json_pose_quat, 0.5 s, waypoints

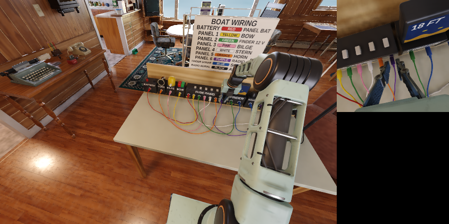R 741 -50 79, 37 0 -93, -1 -100 0, 22. Base. Camera -1 154 638, 68 17 -72, 24 -97 0
{"arm": {"position": [0.741, -0.050, 0.079], "rotation": [0.001, -0.982, 0.003, -0.189], "gripper": 0.022}, "base": [0.000, 0.000, 0.000]}

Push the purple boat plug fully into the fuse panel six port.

{"arm": {"position": [0.745, -0.050, 0.070], "rotation": [-0.001, -0.982, 0.003, -0.191]}}
